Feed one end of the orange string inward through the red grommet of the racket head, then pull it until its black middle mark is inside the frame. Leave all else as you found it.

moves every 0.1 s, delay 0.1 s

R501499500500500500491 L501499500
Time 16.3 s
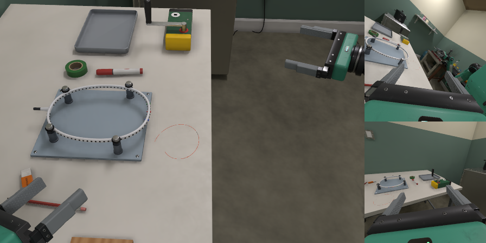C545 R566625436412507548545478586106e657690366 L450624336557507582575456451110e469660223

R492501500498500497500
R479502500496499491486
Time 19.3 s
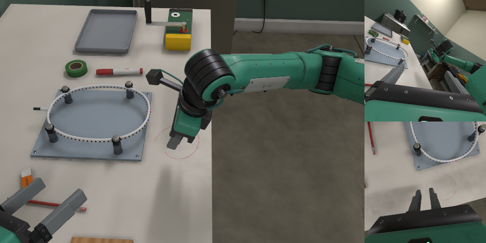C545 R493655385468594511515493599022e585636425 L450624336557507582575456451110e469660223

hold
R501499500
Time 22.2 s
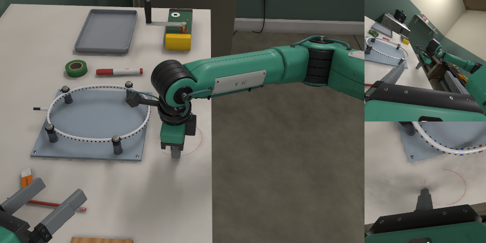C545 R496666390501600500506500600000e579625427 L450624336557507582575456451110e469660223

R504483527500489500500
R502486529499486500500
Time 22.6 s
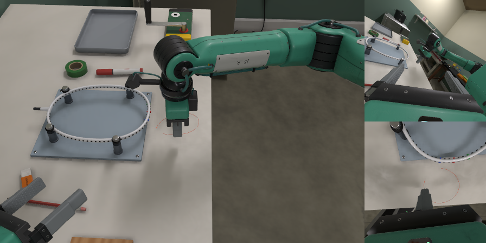C545 R496661400501600499489501599000e583620430 L450624336557507582575456451110e469660223

R499495524500485500500
R497498523500485501500
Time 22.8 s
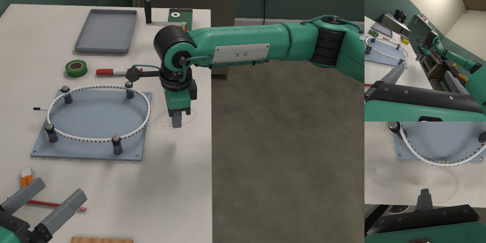C545 R495660405501600500478501597000e584618431 L450624336557507582575456451110e469660223

R495499522500485501500
R495499520501486500500
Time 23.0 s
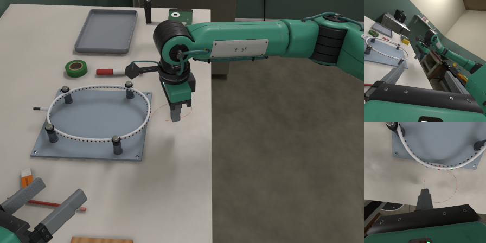C545 R494660410501600499467501594000e584617431 L450624336557507582575456451110e469660223

R494499517501487500500
R494499513500488500500
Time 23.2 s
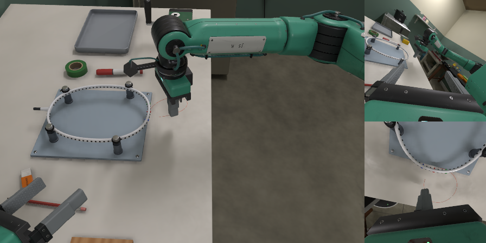C545 R493660414501600500457500590000e583616431 L450624336557507582575456451110e469660223

R496499509500491500500
R497499506500494501500
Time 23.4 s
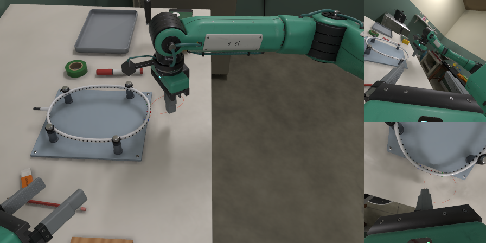C545 R491660416501600500450501587000e583615431 L450624336557507582575456451110e469660223

hold
R500499501
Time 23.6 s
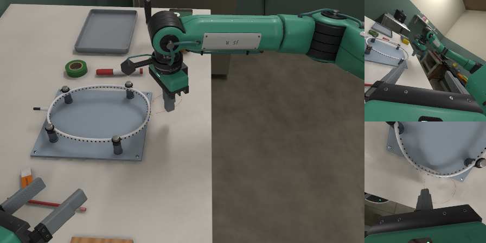C545 R491660417501600500449501586000e583615431 L450624336557507582575456451110e469660223

R501499500
hold
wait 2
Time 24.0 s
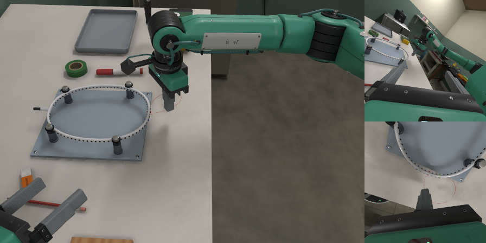C545 R491660417500600500449500586000e583615431 L450624336557507582575456451110e469660223

R500499500500500501500
R498499500500501503500
R497500500500502505500
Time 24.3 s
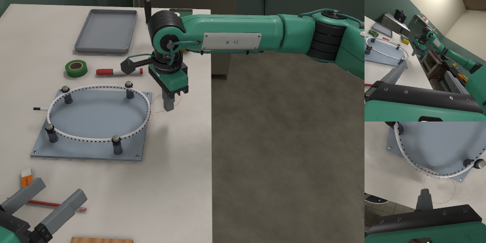C545 R490660417498600500450499586000e583615431 L450624336557507582575456451110e469660223

R497500500500502505500
R498499501
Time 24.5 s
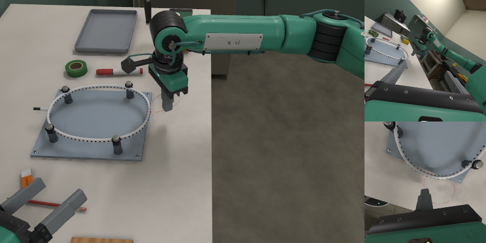C545 R489660417495600500451498587000e584616431 L450624336557507582575456451110e469660223

hold
R501499500501500501500
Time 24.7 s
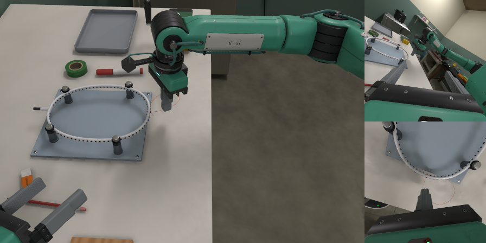C545 R489660417494600500451497587000e584616431 L450624336557507582575456451110e469660223

hold
hold
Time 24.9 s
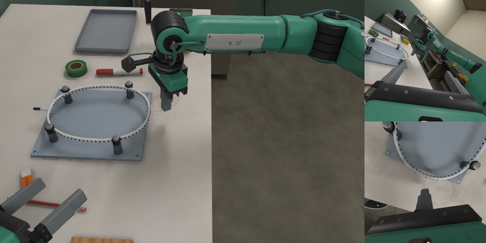C545 R489660417494600501451496587000e584616431 L450624336557507582575456451110e469660223

R500500500
R499500500
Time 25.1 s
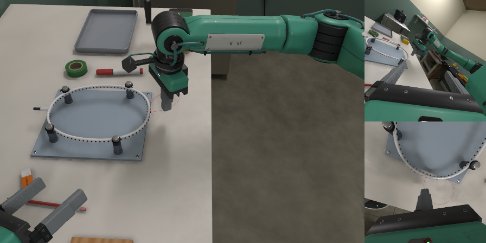C545 R489660417494600501451496587000e584616431 L450624336557507582575456451110e469660223

R498500500
R498499500
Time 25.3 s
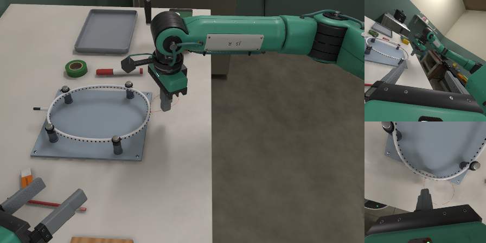C545 R488660417494600501451496587000e583616431 L450624336557507582575456451110e469660223

R498499500
R498499500500502500500
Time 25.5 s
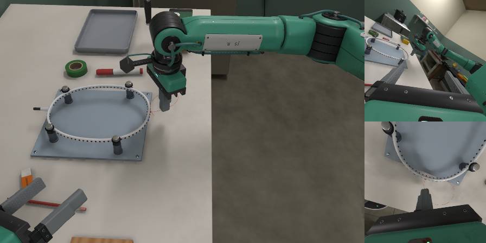C545 R487660417494600501451496587000e583616431 L450624336557507582575456451110e469660223

R497499498499508499500
R496499496499514498500
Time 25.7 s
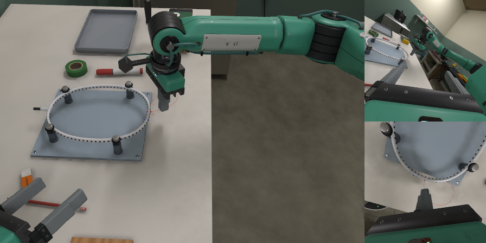C545 R486660417495600500458498591000e582616430 L450624336557507582575456451110e469660223

R495499495499517498500
R495499496499517498500
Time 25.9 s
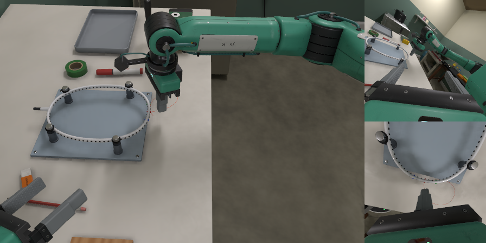C545 R485660416496600500467499594000e579616429 L450624336557507582575456451110e469660223

R496499496499515498500
R496499497500513498500
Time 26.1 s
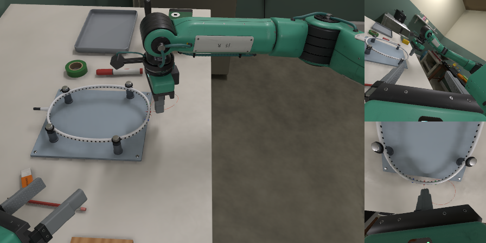C545 R484660415498600500478500598000e577616428 L450624336557507582575456451110e469660223

R497499498500511498500
R498499499500509499500
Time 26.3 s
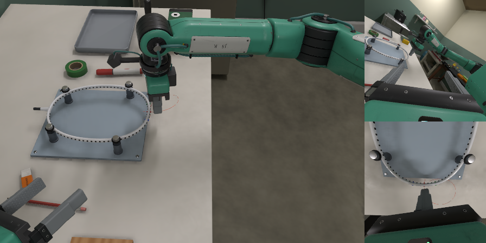C545 R483660415500600500487500599000e576616427 L450624336557507582575456451110e469660223

R500499499500505500500
R501499500
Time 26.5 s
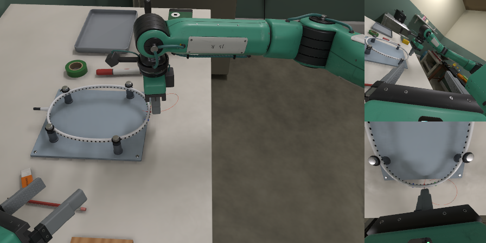C545 R483660414500600500491500600000e575616427 L450624336557507582575456451110e469660223

R501499500
R501499500500500500500
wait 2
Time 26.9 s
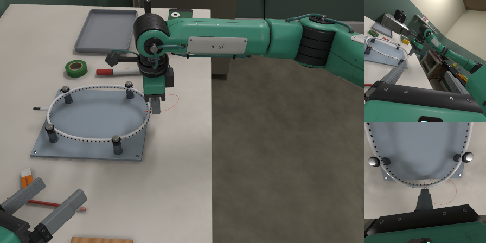C545 R483660414500600500491500600000e575616426 L450624336557507582575456451110e469660223

R501499500500500500512
hold
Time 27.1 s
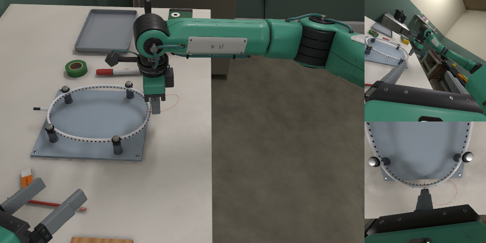C545 R483660414500600500491500600009e575616426 L450624336557507582575456451110e469660223

hold
hold
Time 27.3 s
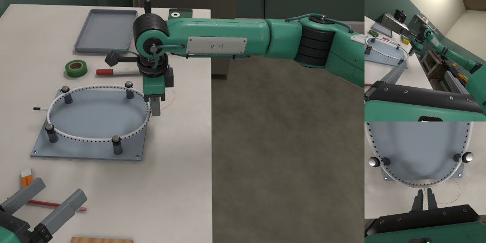C545 R482660414500600500491500600012e575616426 L450624336557507582575456451110e469660223

R502496500
R501490500500500502500
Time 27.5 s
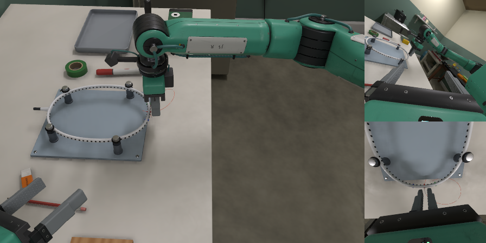C545 R483660414500600500491500600012e575616426 L450624336557507582575456451110e469660223

R499487500500502505512
R495488500500503509500
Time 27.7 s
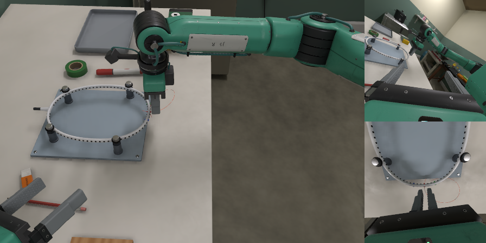C545 R482656414495600500493500600024e576615427 L450624336557507582575456451110e469660223

R489492501499504512500
R484496501499505514500
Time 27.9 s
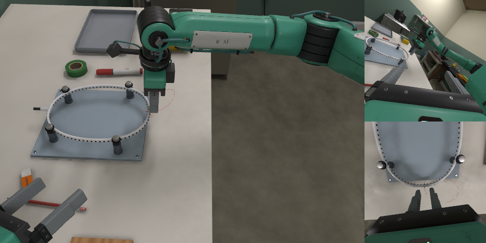C545 R480655415488599500495500600024e578616428 L450624336557507582575456451110e469660223

R483500501500505514500
R486502501500504513500
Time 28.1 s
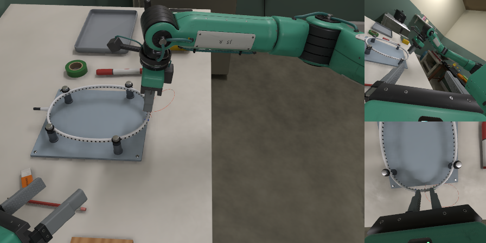C545 R476655415478598500499500600024e579617429 L450624336557507582575456451110e469660223

R491502500500503510500
R497501500
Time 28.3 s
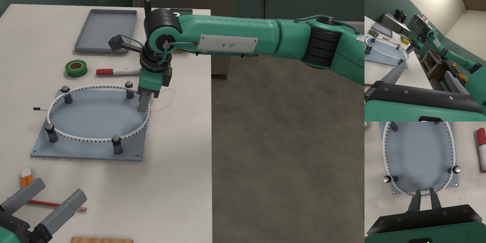C545 R473656415471596500502500600024e581619429 L450624336557507582575456451110e469660223

hold
hold
